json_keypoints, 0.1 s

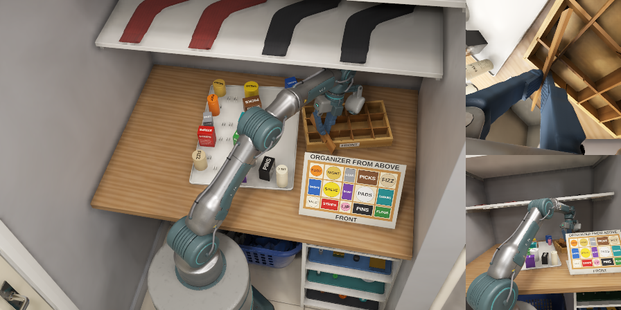R 565 -306 81, -30 11 -95, 59 -76 -28, 3. Base. Camera -626 -467 1526, 56 25 -79, 29 -95 -9
{"arm": {"points": [600.4, -320.1, 194.4, 558.2, -297.9, 83.8, 571.7, -315.1, 77.5]}, "base": [0.0, 0.0, 0.000]}

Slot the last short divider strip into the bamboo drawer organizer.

{"arm": {"points": [630.1, -338.5, 197.4, 595.9, -318.4, 83.8, 605.2, -335.7, 79.7]}, "base": [0.2, 0.0, 0.000]}
